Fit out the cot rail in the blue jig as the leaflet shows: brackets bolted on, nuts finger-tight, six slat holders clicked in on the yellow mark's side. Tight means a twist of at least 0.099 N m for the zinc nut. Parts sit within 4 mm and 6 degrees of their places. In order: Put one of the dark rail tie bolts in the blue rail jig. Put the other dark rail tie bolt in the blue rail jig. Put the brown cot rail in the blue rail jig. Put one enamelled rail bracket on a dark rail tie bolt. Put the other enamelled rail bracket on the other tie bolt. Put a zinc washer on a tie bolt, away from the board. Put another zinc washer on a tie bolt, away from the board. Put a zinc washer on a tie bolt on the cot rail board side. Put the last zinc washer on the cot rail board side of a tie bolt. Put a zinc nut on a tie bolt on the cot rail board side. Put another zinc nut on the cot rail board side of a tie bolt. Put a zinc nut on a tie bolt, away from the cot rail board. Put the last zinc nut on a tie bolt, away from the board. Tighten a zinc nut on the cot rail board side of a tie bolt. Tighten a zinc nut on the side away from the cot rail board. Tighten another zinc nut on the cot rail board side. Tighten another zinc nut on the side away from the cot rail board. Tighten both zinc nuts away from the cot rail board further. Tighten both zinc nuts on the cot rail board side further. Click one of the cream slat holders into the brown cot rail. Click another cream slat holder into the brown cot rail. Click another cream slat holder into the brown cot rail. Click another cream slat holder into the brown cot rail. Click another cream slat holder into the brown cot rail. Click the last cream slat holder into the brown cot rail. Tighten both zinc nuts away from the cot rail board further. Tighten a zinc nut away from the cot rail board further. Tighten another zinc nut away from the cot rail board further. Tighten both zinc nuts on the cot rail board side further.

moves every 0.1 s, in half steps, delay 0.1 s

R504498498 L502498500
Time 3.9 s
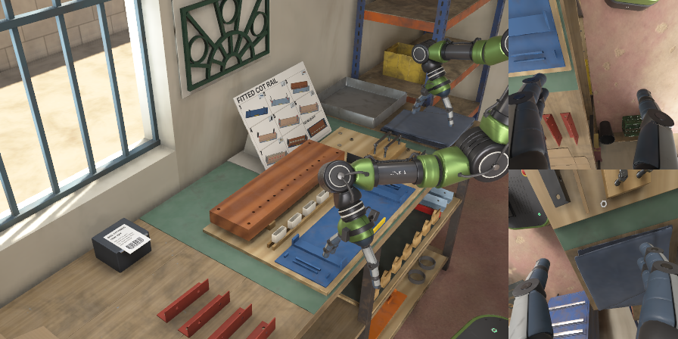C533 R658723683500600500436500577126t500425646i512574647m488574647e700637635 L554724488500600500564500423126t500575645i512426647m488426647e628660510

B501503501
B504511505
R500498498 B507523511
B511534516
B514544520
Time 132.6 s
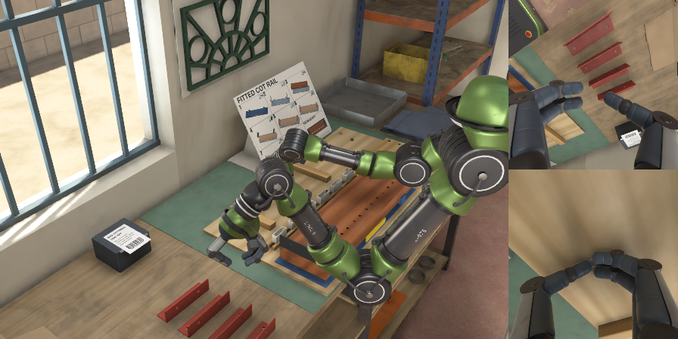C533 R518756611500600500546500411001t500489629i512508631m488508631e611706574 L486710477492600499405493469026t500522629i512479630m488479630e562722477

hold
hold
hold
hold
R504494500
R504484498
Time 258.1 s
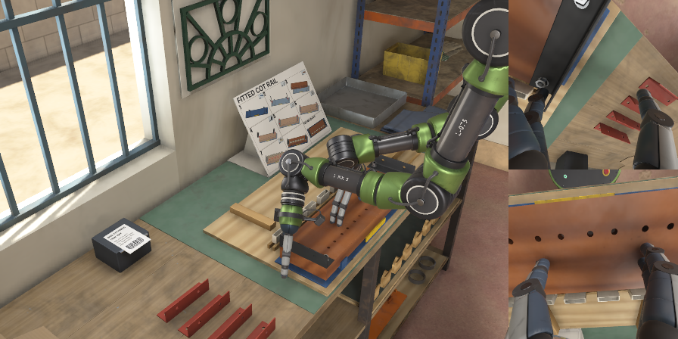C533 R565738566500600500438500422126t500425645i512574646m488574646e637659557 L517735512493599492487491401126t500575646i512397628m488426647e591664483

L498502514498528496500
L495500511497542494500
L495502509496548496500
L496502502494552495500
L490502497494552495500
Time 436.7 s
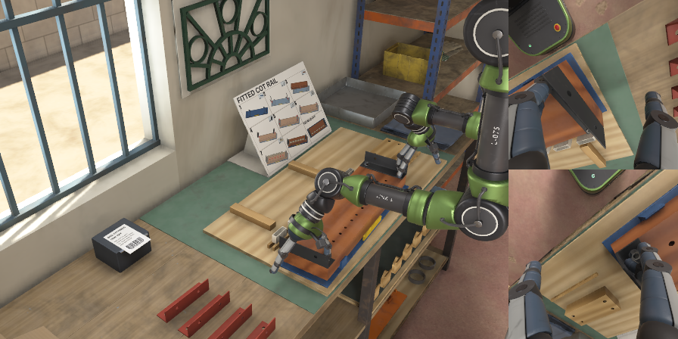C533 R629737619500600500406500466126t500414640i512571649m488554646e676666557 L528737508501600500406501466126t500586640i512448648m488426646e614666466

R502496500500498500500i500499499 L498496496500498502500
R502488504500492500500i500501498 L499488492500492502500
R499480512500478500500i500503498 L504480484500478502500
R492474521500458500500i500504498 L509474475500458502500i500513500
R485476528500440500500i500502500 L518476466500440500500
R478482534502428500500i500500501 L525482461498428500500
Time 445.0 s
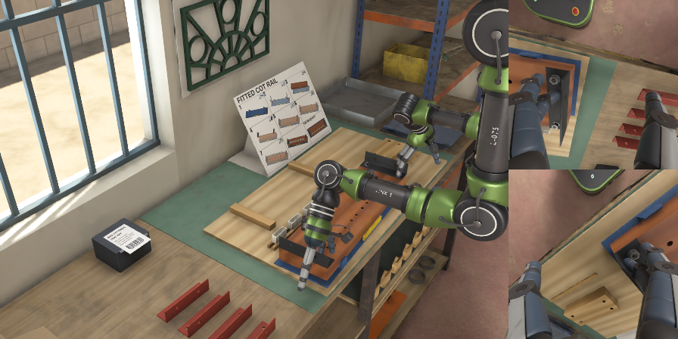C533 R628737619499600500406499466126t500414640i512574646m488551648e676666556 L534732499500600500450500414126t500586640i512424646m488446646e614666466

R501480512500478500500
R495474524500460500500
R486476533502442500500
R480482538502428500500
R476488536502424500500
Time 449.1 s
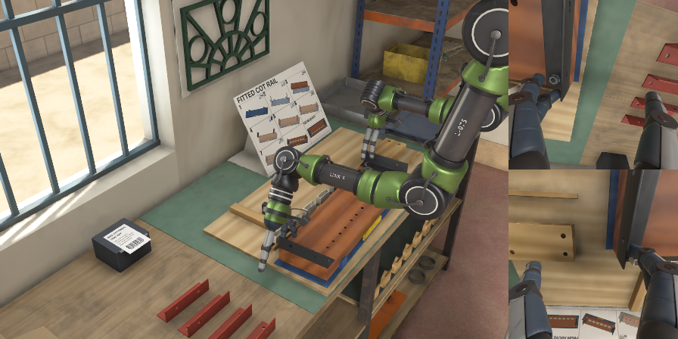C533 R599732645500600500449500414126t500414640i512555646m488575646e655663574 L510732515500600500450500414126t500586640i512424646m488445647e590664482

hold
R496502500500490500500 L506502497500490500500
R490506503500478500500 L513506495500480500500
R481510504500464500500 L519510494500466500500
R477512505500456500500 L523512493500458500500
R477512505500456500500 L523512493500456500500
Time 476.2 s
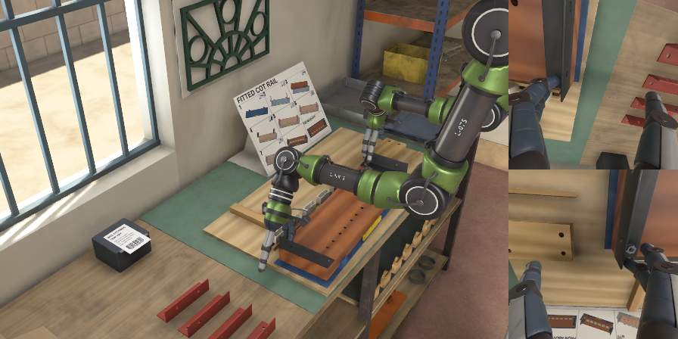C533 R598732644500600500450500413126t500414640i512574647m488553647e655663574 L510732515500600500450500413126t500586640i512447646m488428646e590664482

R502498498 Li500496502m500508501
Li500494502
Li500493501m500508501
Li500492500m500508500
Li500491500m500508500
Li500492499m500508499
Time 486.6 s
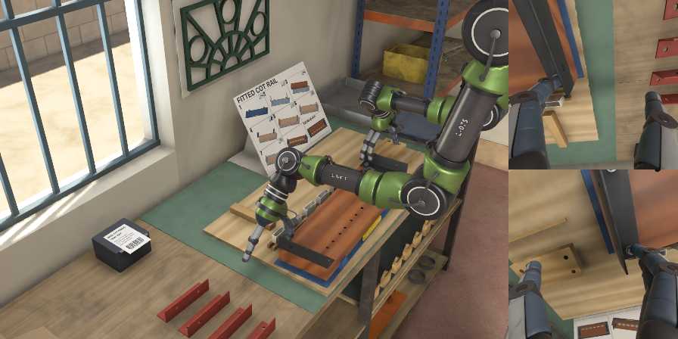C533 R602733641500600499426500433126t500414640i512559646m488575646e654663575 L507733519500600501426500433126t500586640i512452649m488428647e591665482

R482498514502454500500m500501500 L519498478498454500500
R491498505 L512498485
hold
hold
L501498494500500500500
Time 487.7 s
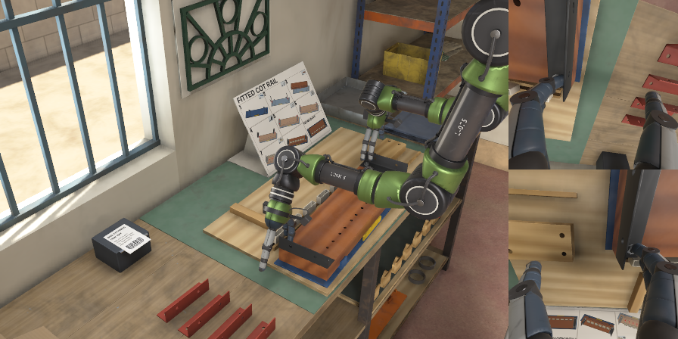C533 R598732644500600500450500414126t500414640i512564647m488576646e655663574 L511732516500600500450500413126t500586640i512454649m488428647e590664482

Ri500507500
Ri500507499
Ri500508498
Ri500505499
hold
hold
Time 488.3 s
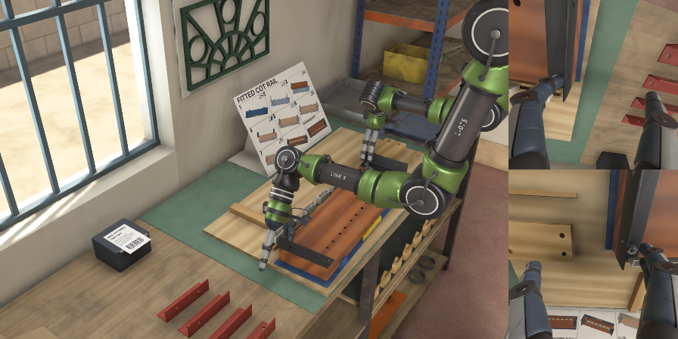C533 R598732644500600500450500414126t500414640i512575646m488576646e655663574 L511732516500600500450500413126t500586640i512454649m488428647e590664482

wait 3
R500496496
hold
hold
R500498498
hold
hold
Li500490501m500507501
Li500491501
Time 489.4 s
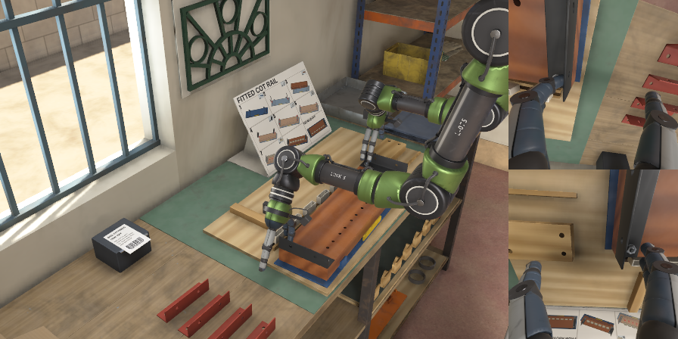C533 R598732644500600500450500414126t500414640i512575646m488576646e655663574 L511732516500600500450500413126t500586640i512454649m488428647e590664482

Li500490500m500507500
Li500488499m500507500
Li500487499m500507500
Li500488498m500508499
Li500488497m500507499
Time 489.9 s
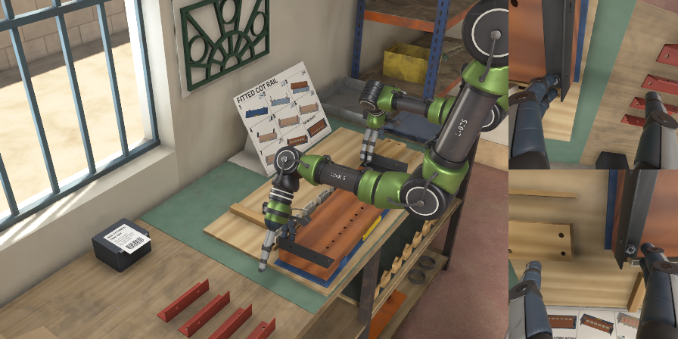C533 R598732644500600500450500414126t500414640i512575646m488576646e655663574 L511732515500600500450500413126t500586640i512436649m488440647e590665482

Li500490497
Li500492498
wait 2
Ri500496500
Ri500495500
Ri500495500
Ri500493500
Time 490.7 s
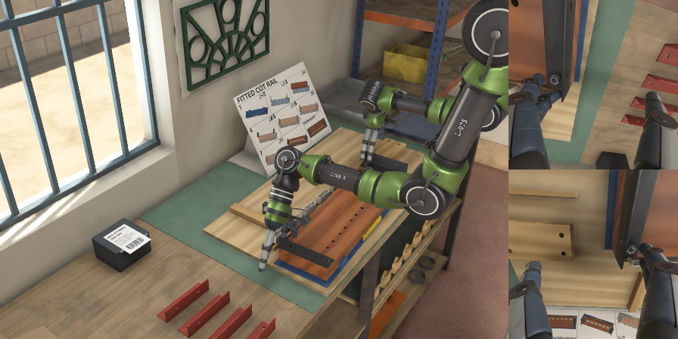C533 R598732644500600500450500414126t500414640i512571647m488576646e655663574 L511732515500600500450500413126t500586640i512424646m488446646e590665482

Ri500492501
Ri500491500
Ri500491500
Ri500492499
Ri500494500
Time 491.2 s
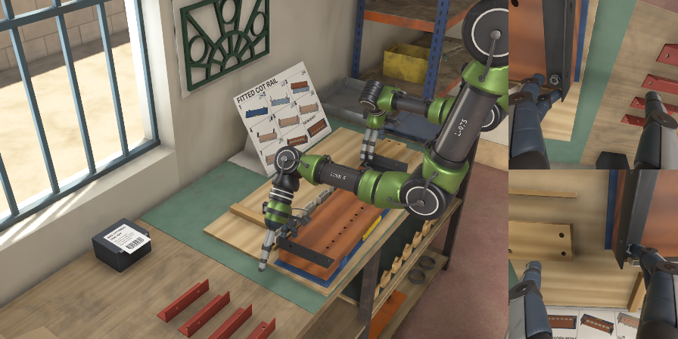C533 R598732644500600500450500414126t500414640i512559647m488576646e655663574 L511732515500600500450500413126t500586640i512424646m488446646e590665482

Ri500497500
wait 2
R496504502500488502500 L504510496500492500500
R489510505500476502500 L509522495500484498500
R485516506500468502500 L509530495500484498500
R485518506500466500500 L506530497500488500500
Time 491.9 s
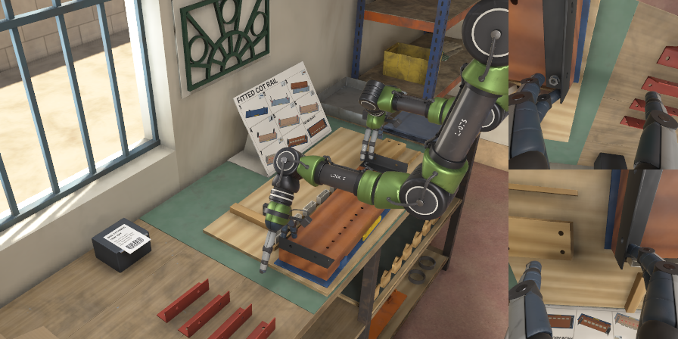C533 R597733644500600500455500411126t500414640i512555647m488576646e655663574 L511733515500600500453500412126t500586640i512424646m488446646e590664482

R487520505500474500500 L504520496
R494524501500484500500 L502510498
R498518500
Lm500500501
Ri500502499
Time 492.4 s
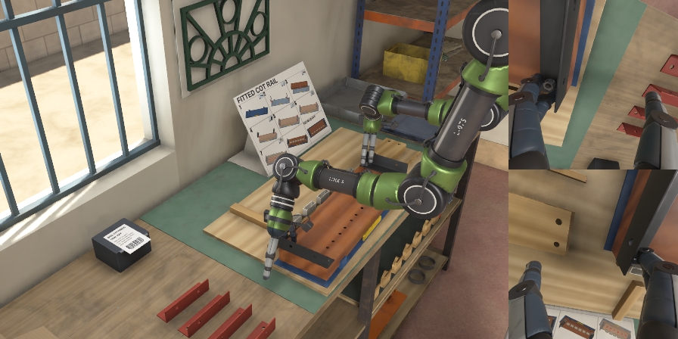C533 R595737645500600499471499404126t500414640i512554647m488576646e654663575 L512737515500600500458500409126t500586640i512424646m488446646e589664483

Lm500500502
R500504498502500500500
Ri500503501
Ri500503502 Li500505501m500495502
R500502498i500503503 L502504498498500500500i500507501
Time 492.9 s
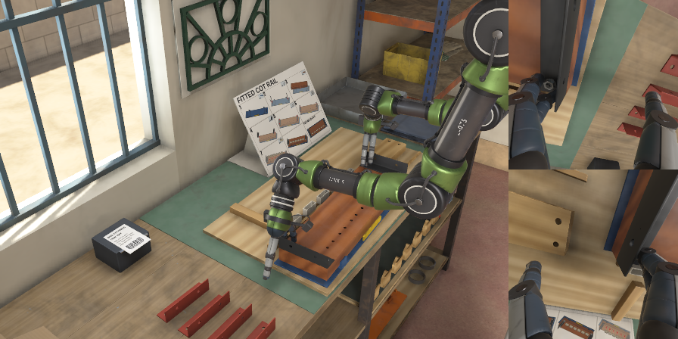C533 R595737645500600499471499404126t500414640i512554646m488576646e654663575 L512737515500600501458501409126t500586640i512424646m488446647e589664483

Li500507501m500493501
Li500508501m500490499
Ri500502500 L502506500i500510502m500487498
Ri500502499 Li500513502m500484497
Ri500501497 Li500516503m500482495
Ri500502496 Li500517503m500478493
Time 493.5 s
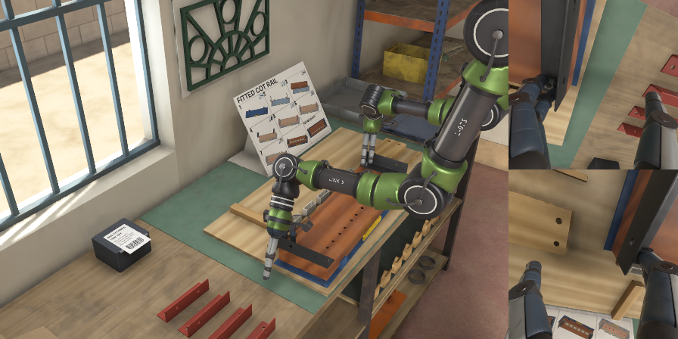C533 R595737646500600499471499404126t500414640i512555648m488576646e654663575 L512737515500600501458501409126t500586640i512430646m488441649e589664483

Ri500501496 Lm500475491
Lm500475491
Ri500501501 Lm500475491
Ri500500504 Lm500475490
Ri500494505
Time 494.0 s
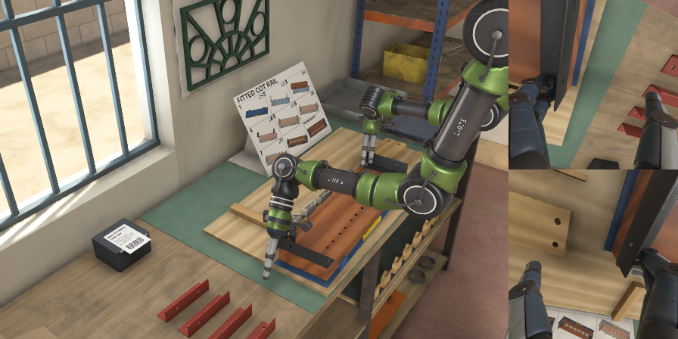C533 R595738645500600499471499404126t500414640i512554644m488576646e654663575 L511737515501600501458502409126t500586640i512430645m488439649e589664483

Ri500491505
Ri500503502m500495500
Ri500505502m500493501
Ri500509500m500493501
Ri500512499m500491501
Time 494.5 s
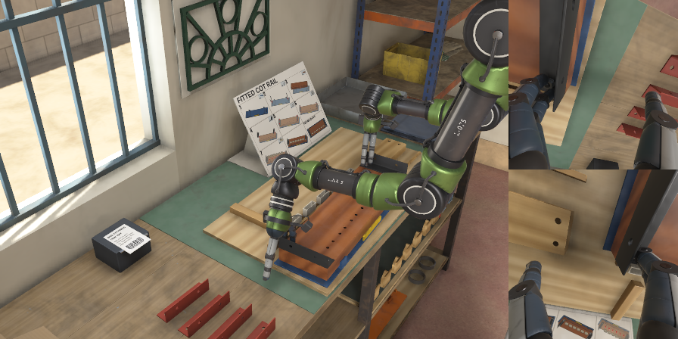C533 R595737645500600499471499404126t500414640i512553648m488572646e654663575 L511737514501600501458501409126t500586640i512430645m488437648e589664483

Ri500517497m500489501
Ri500520495m500487502
Ri500523493m500484502
Ri500525492m500480502
Ri500525492m500480502
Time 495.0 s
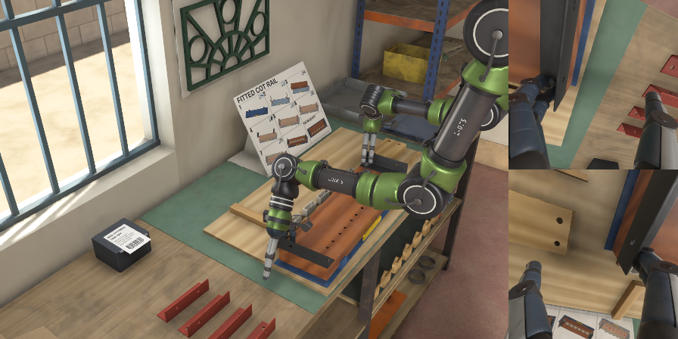C533 R595737646500600499471499404126t500414640i512557648m488562647e654663575 L511737515501600501458501409126t500586640i512430645m488438648e589664483

Ri500525492m500478501
Ri500525492m500478501 Lm500508505
Rm500483499 Lm500513507
Ri500504500m500488498
Ri500495504m500496498
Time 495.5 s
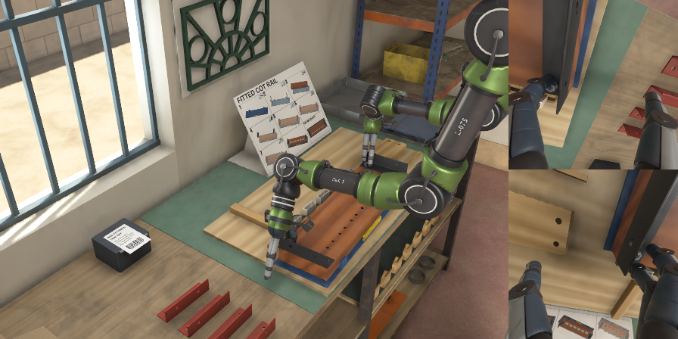C533 R595737645499600499471498404126t500414640i512581641m488546647e655663575 L512737515501600501457501409126t500586640i512437647m488423644e589664483

Ri500492505m500505499 Lm500504502
R508504499502514500500i500492504m500514499 L492502501498510502500m500505502
R521502492502538500500m500517500 L483502508498530502500m500507503
R530502483500560498500m500516499 L474502513498548502500m500508503
R535502476500572498500i500499501m500512500 L470502517498558502500m500508503
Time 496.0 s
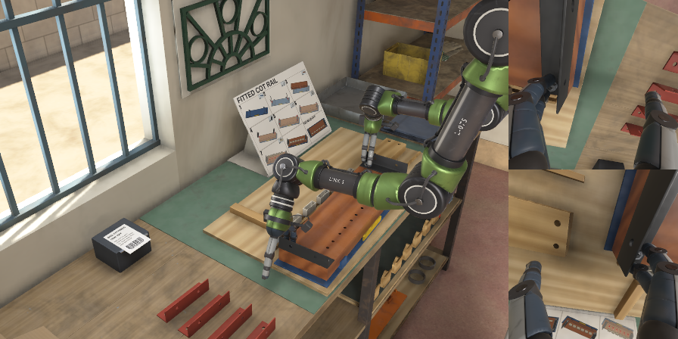C533 R596737645499600499464499407126t500414640i512575645m488552645e654663575 L511737515501600501452501412126t500586640i512438647m488429647e589664483

R533502472500576498500m500507501 L469502521500562504500m500507502
R532502467500576498500m500502502 L471502523500562504500m500505501
R530502465500576496500m500497503 L475504525500562504500m500503500
R527502461498576496500m500491502 L479504528500562504500m500501499
R522502464498564496500i500499500m500485501 L483500524500554504500m500498498
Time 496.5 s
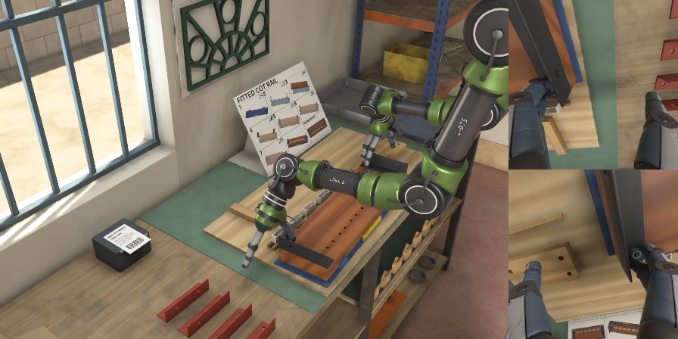C533 R602737640498600500421498438126t500414640i512574646m488559647e654663575 L506737520502600501419502442126t500586640i512439648m488432648e589664483

R515498474498544496500m500482500 L488498517500538504500m500497498
R510498485500524496500 L493496509500522504500m500496499
Rm500487500
L498496502
Lm500505503
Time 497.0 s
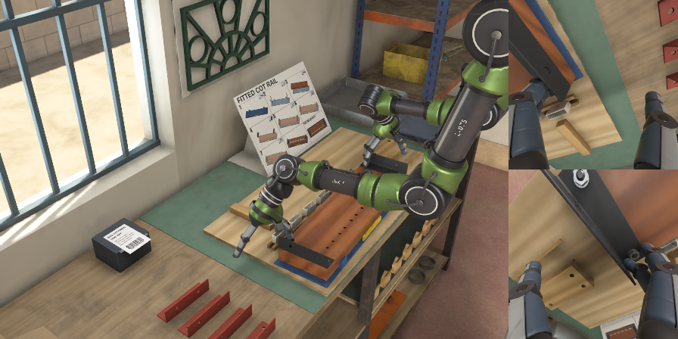C533 R604737635499600500406499465126t500414640i512573646m488551647e654663575 L503737524501600500406501465126t500586640i512442648m488426645e590664482

Li500508501m500504502
Li500510501m500504502
R506498501 L502498498i500511501m500505502
R506490503500496500500 L502492496500494502500i500512500m500507502
R503482508500486500500 L503484490500486502500m500507502
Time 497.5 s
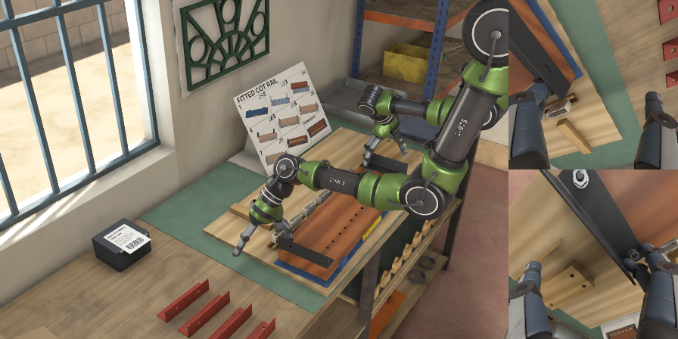C533 R604737635499600500406499465126t500414640i512573646m488551647e654663575 L504737524501600500406501465126t500586640i512445649m488429647e590664482

R496476518500468500500 L508476481500468502500m500507501
R491474527500450500500 L513474471500448500500m500504501
R482478534500434500500 L520478464500432500500m500498499
R478484536502424500500 L526486463498424500500m500495499
R474490533502424500500 L528490467498424500500m500495499
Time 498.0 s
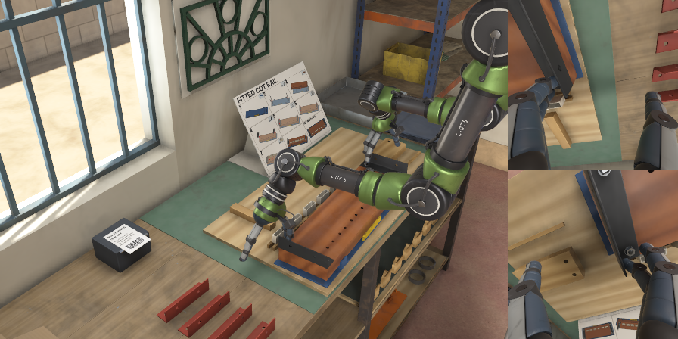C533 R602733639500600499422499438126t500414640i512573646m488549647e654663574 L506733520500600501422501438126t500586640i512449648m488434648e591665482

R475494527502432500500 L529494473498432500500m500496499
R482496518502454500500 L520496482498454500500
L511498489
hold
R502498502 L502500496500498498500
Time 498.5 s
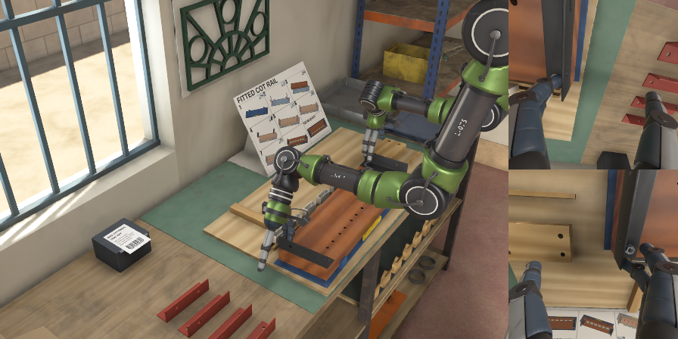C533 R598732644500600499450500413126t500414640i512573646m488546647e655663574 L510732516500600500450500414126t500586640i512451648m488429647e590664482

hold
hold
hold
Li500491501m500506500
Li500492501
Li500492501m500506500
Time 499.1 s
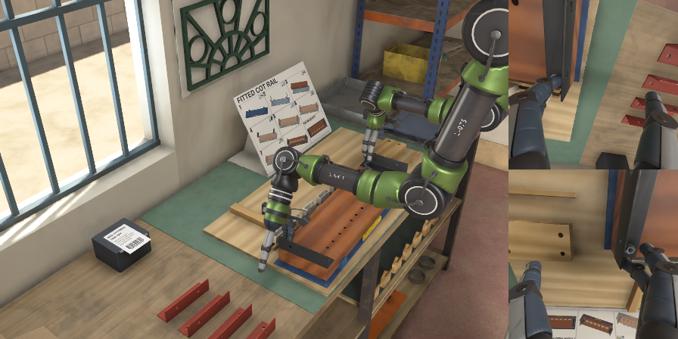C533 R598732644500600500450500413126t500414640i512573646m488546647e655663574 L510732515500600500450500413126t500586640i512450648m488430647e590664482

Li500490499m500508500
Li500488499m500508500
Li500488498m500508499
Li500489497m500506499
Li500491497
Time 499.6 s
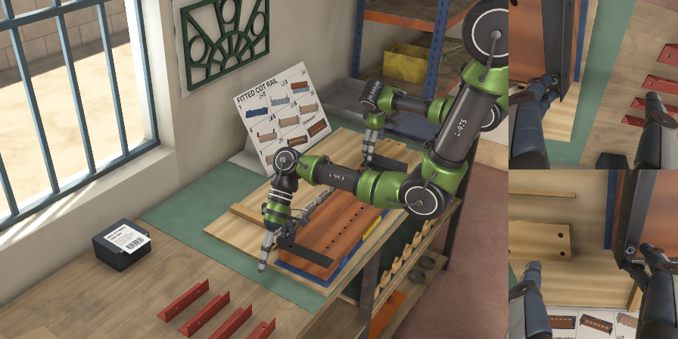C533 R598732644500600500450500413126t500414640i512573646m488546647e655663574 L510732515500600500450500413126t500586640i512433648m488443647e590664482

hold
Li500496499
hold
hold
Ri500492501m500509501
hold
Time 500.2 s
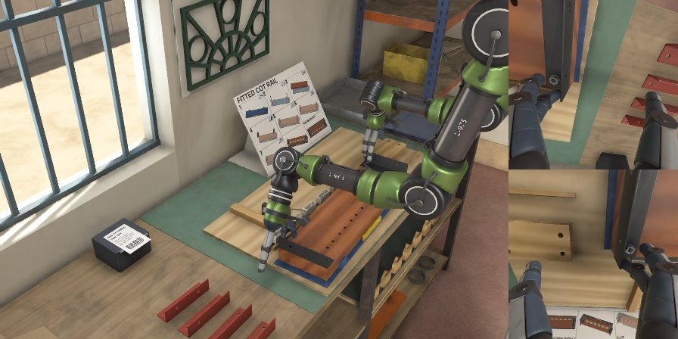C533 R598732644500600500450500413126t500414640i512573646m488546647e655663574 L510732515500600500450500413126t500586640i512424645m488446646e590664482

Ri500492501m500510501
Ri500492500m500511500
Ri500492500m500511500
Ri500492500m500511499
Ri500494499m500511498
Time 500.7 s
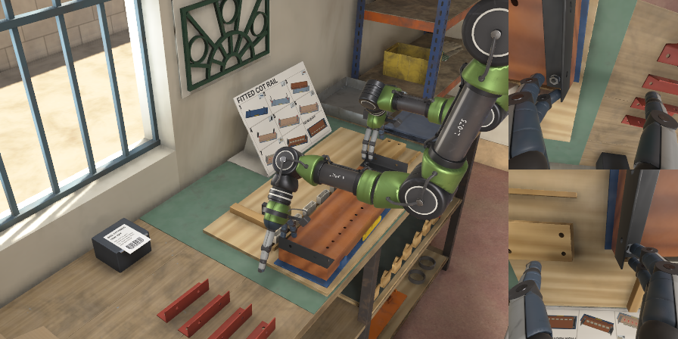C533 R598732644500600500450500413126t500414640i512559647m488562649e655663574 L510732515500600500450500413126t500586640i512424646m488446646e590664482

Rm500511497
Rm500509498
hold
hold
R496502500500490500500m500501500 L508502497500488500500
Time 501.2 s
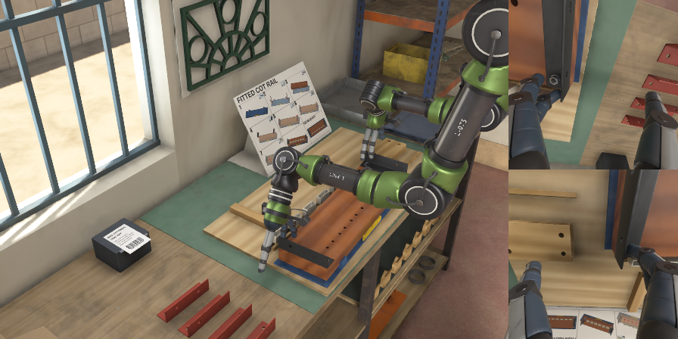C533 R598732644500600500450500413126t500414640i512554646m488576646e655663574 L510732515500600500450500413126t500586640i512424646m488446646e590664482

R490506503500478500500 L515508494500478500500
R483510506500464500500 L519512492500468502500
R479512508500456500500 L519516490500466502500
R479512508502456500500 L515520492500474500500
R481512506502460502500 L511524495500484500500
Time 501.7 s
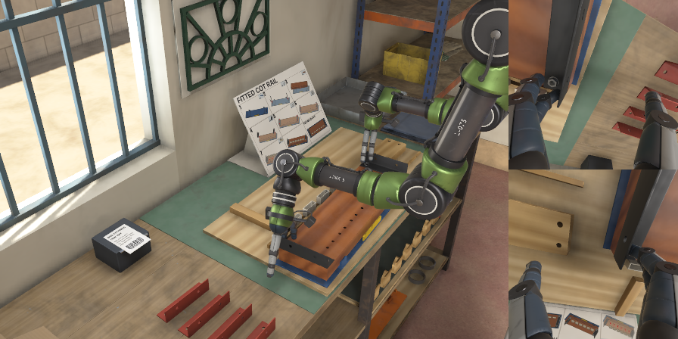C533 R595734645500600499469500405126t500414640i512554646m488576646e655663574 L513735514500600500466500406126t500586640i512424646m488446646e590664482

R488516503502472502500 L504518496
R494520501 Lm500500501
R500516500500494500500
Lm500501502
Ri500501501
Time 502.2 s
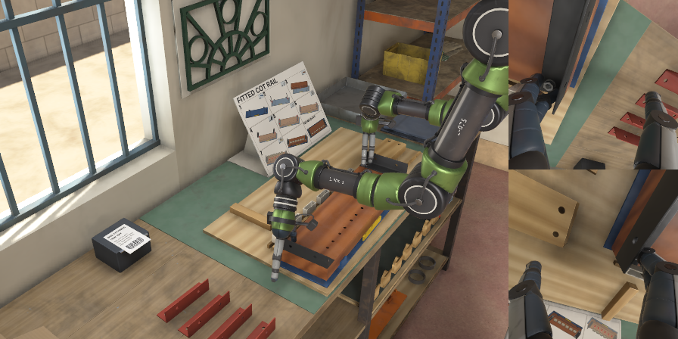C533 R593737646500600500484500401126t500414640i512554646m488576646e655663574 L514737514500600501471500404126t500586640i512424646m488445647e589664483

Lm500502501
R500504498i500501502 Lm500503500
hold
Ri500501502 Li500506501m500497502
Li500508501m500501503
Ri500501501 Li500508501m500506504
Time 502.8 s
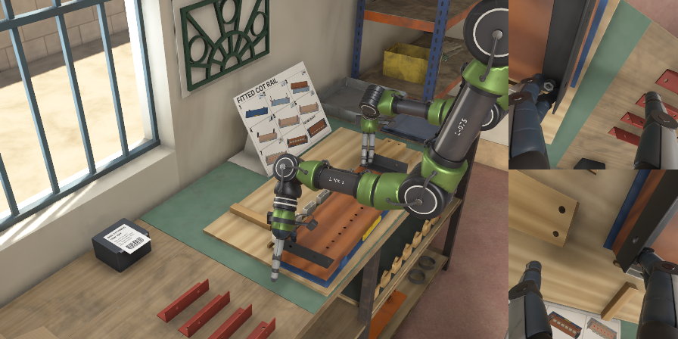C533 R592737646500600499485499401126t500414640i512554647m488576646e654663575 L514737514500600501470501404126t500586640i512426646m488445648e589664483

Ri500502499 Li500509501m500505504
Ri500502498 Li500512502m500503503
Ri500502497 Li500514502m500498502
Li500516502m500490500
Ri500501499 Li500517501m500482496
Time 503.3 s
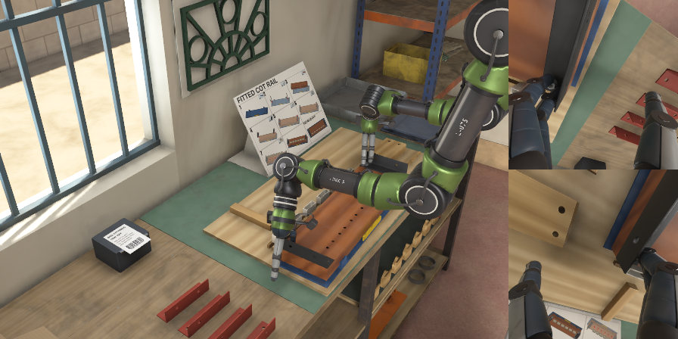C533 R593737646500600499485499401126t500414640i512555645m488576646e654663575 L514736514500600502470502405126t500586640i512438647m488446651e589664483

Ri500501501 Li500515500m500474492
Ri500501503 Lm500474491
Ri500498504 Li500502498m500475489
Ri500497504 Li500498498m500481491
Ri500497504 Li500493498m500500501
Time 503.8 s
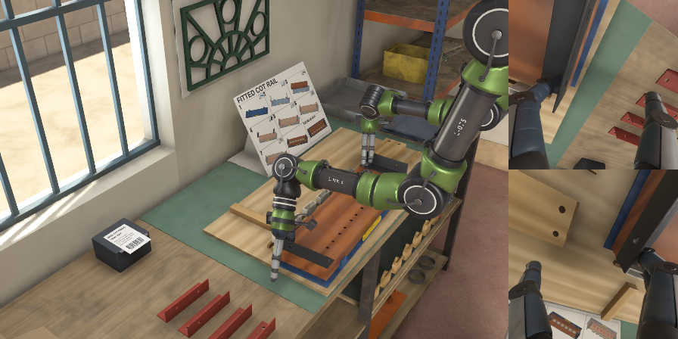C533 R592737646500600499485499401126t500414640i512554647m488576646e654663575 L514737514500600501471501404126t500586640i512452647m488418642e589664483

Ri500497502 Li500489498m500510505
Ri500506501m500495500 Li500487499m500514507
Ri500504502m500494501 Li500489500m500510504
Ri500503502m500493501 Li500496502m500505502
Ri500504501m500491501 Li500502504m500504502
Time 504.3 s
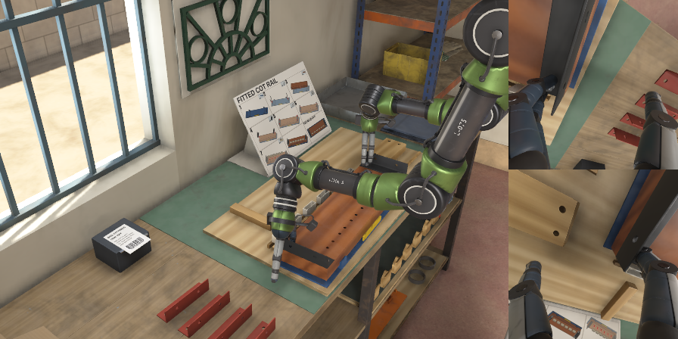C533 R592736646500600499485499401126t500414640i512555650m488572646e654663575 L514737514500600500470500404126t500586640i512442645m488425646e589664483

Ri500508500m500491501 Li500508504m500505502
Ri500512499m500490501 Li500512503m500506503
Ri500516497m500488501 Li500515501m500506503
Ri500521494m500487501 Li500514499
Ri500525491m500488500 Li500510499m500504501
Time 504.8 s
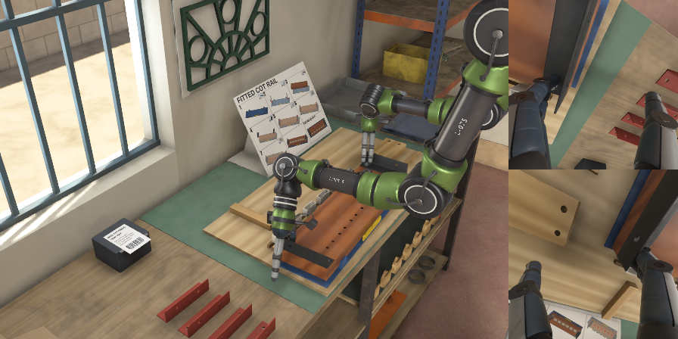C533 R592736647500600498485498401126t500414640i512557651m488559648e654663575 L514737514500600501470501405126t500586640i512447648m488429649e589664483

Ri500526491m500492499 Li500506498m500501499
Ri500525491m500498499 Li500502497m500498497
Ri500525491m500502499 Li500498497m500495496
Li500494498m500493496
Li500488500m500493498
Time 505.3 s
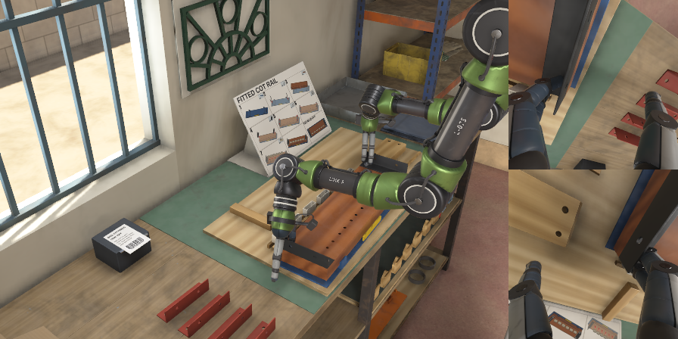C533 R593737647500600499485499401125t500414640i512563649m488551647e654663575 L514737514500600500470500404126t500586640i512452645m488428646e589664483

Ri500520493m500502500 Li500491501m500498500
R506506487502518500500i500518494m500501500 L494500501500512500500i500498502m500502502
R520506482502546500500i500516495 L481500506500536500500i500504503
R533506476502572500500i500514496 L470500513500558500500i500507504m500503502
R540506470504586500500i500514496 L464502518500572500500i500510504
